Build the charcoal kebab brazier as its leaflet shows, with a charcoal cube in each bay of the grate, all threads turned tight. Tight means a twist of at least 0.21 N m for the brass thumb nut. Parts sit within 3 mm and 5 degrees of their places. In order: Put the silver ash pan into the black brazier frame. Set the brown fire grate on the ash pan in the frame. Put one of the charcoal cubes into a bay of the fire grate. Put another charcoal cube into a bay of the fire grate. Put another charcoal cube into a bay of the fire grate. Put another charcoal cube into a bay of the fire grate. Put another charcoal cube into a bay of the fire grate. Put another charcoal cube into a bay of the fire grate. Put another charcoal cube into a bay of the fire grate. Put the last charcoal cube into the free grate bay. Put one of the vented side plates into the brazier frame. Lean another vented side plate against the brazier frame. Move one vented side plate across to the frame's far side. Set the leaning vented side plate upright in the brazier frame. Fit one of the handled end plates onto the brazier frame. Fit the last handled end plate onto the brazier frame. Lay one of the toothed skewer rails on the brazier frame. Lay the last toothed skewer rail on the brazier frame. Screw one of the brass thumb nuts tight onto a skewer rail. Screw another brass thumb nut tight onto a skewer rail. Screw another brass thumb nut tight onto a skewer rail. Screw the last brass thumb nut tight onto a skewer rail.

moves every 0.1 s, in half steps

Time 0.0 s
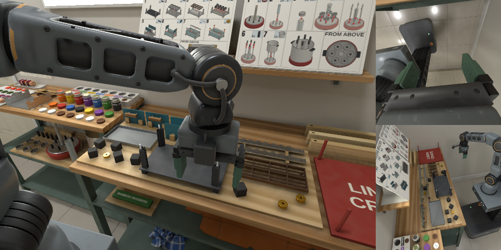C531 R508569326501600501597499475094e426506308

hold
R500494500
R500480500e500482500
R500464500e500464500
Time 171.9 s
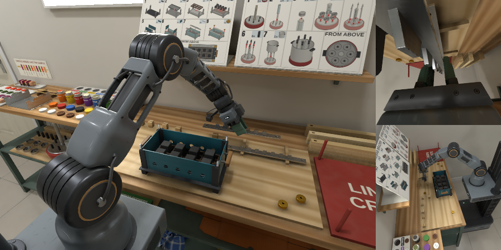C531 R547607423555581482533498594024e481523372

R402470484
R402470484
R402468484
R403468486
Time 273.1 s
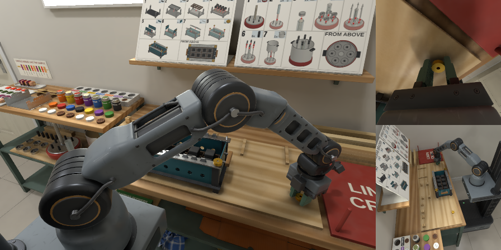C531 R583631361501600501543500410027e514537340

R474458522500490500500
R457450536500482500500
R449454544500472500500
R449462542500466500500
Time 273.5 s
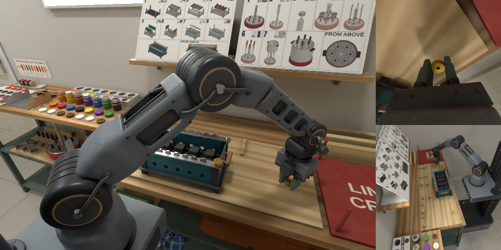C531 R575622368501600501554500416027e507527343

R453468540500464500500
R457470538500464500500
R457470536500464502500
R457470536500464502500
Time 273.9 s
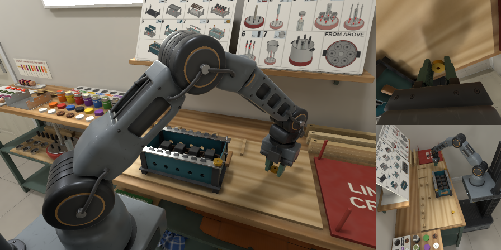C531 R566615376501600501574500433027e500520345

R457470536500462500500
R459472535500462500500
R459472535500464500500
R457472536500464502500
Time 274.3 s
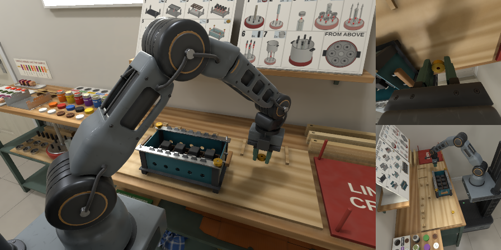C531 R555608384501600501591499459027e493515347

R457470536500464502500
R459470535500464500500
R459472535502464500500
R457472536500464500500
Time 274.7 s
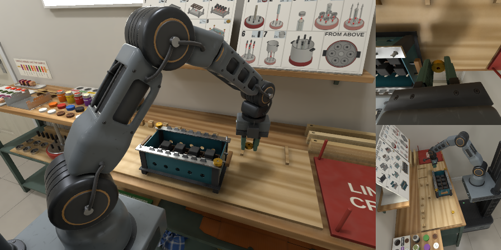C531 R546602392501600501599500485027e487510349

R457470536500464500500
R457472538500464500500
R453472540500466502500
R451474542500470502500
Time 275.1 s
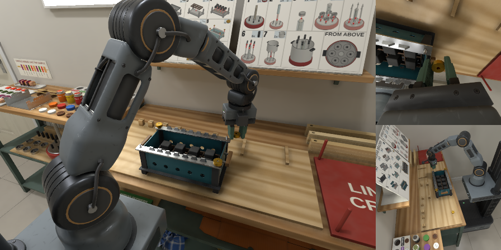C531 R536596400500600501599500511027e480507350

R459488535500480500500
R470500524
R485504511
hold
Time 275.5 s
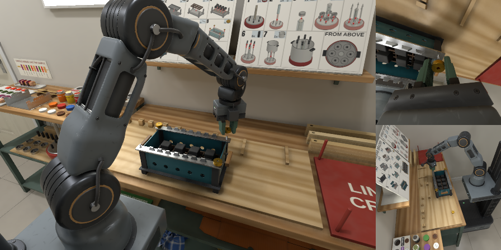C531 R531596405500600501599499517027e477506351

hold
hold
R500502500500498500500
R500506500
R500510500
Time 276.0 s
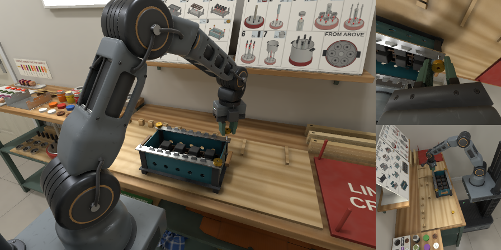C531 R531596405500600501598499518027e477506351

R502512500
R502510500
R500510500
R500510500
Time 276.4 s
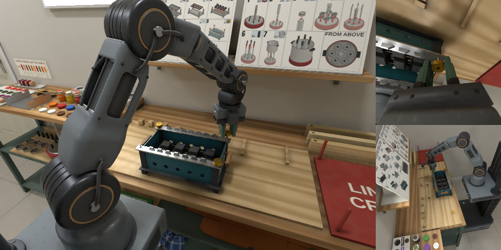C531 R531599404500600501598499518027e478507352

R500510500
R500510500
R498512500
R500512500
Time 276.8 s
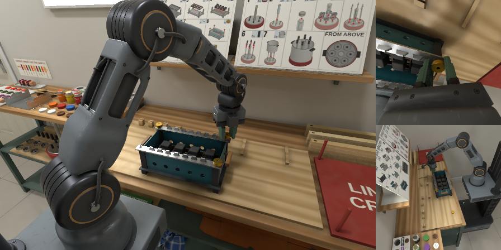C531 R531601404500600501598499518027e479508353

R500508502
hold
hold
R500502500500544500500
R500502500500588500500
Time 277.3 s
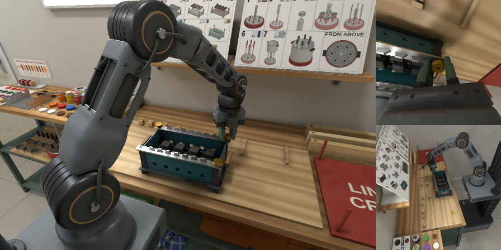C531 R531602405501600501600499507027e479508353

R500502500500606500500
R500502500500606500500
R500502500500606500500
R500502500500608500500
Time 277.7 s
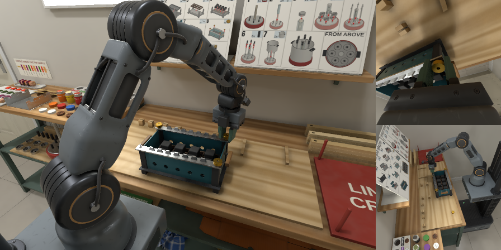C531 R531602405501600501576500435027e479508353

R500502500500608500500
R500502500500608500500
R500502500500608500500
R500502500500606500500
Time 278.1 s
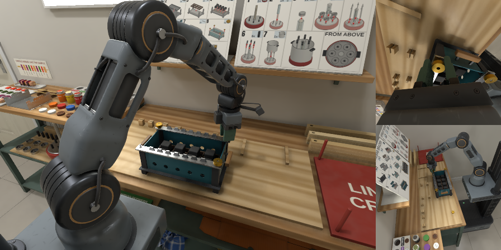C531 R531602404501600501508501400027e479508353

R500502500500608500500
R500502500500608500500
R500502500500608500500
R498502500500608500500
